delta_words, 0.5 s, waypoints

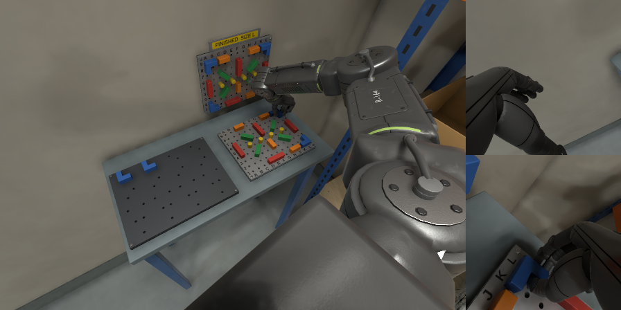R 174 568 623, 1 100 1, 86 -1 52, 15, tips 13 26 104, 20 53 105, 5 53 105, -8 34 48, -18 34 43. L -425 270 107, 0 100 0, 62 0 -78, 81, tips 13 10 103, 18 -89 104, 3 -90 105, -11 -90 102, -24 -88 86. Base. Head -38 53. Camera 1479, 0 80 60, 100 0 0

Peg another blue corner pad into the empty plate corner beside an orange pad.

R left 6 up 26 near 3 ccw 4 open 15t500492500i500507500m500507500r500500504l501499505 L right 0 tipaway 0 B500500500
